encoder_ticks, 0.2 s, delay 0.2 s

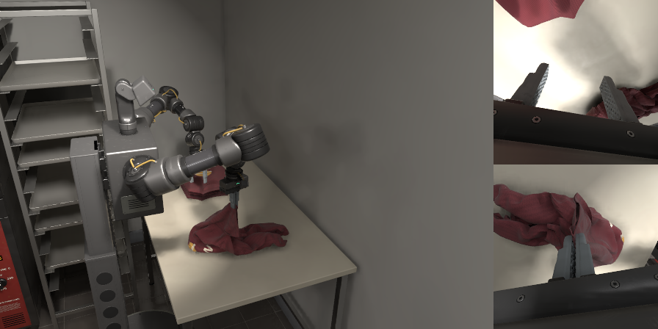R joints 117 24 -109 129 -69 14 83, 412 -162 249, 0 -1 -100, -94 -34 0, 3. L joints 106 58 -123 134 -56 -1 26, 370 292 142, -2 -26 -96, 71 -68 17, 70. Torso joints 791. Base. Camera -16 -1478 1079, 31 85 -43, 94 -34 1
3374,2324,805,3515,1263,2207,2995,3,3254,2706,646,3568,1412,2036,2349,70,791,0,0,2048

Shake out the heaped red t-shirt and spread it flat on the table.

3364,2443,777,3583,1245,2170,2982,0,3254,2706,646,3567,1412,2036,2348,70,791,0,0,2048
